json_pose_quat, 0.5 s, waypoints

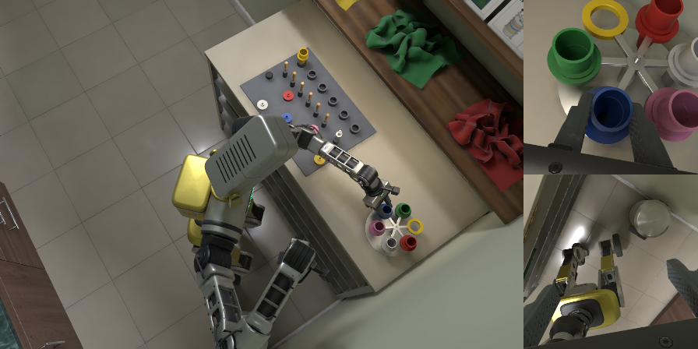R 280 -189 473, 0 0 -100, 0 -100 0, 110. L 607 158 94, 59 -28 -76, -43 -90 0, 37. Base. Camera 218 -345 1666, -7 32 -95, 97 24 1
{"right": {"position": [0.280, -0.189, 0.473], "rotation": [0.000, -1.000, 0.000, 0.000], "gripper": 0.110}, "left": {"position": [0.607, 0.158, 0.094], "rotation": [0.075, 0.915, -0.208, 0.338], "gripper": 0.037}, "base": [0.000, 0.000, 0.000]}

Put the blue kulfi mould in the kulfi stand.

{"left": {"position": [0.607, 0.158, 0.093], "rotation": [0.074, 0.915, -0.208, 0.338], "gripper": 0.051}}
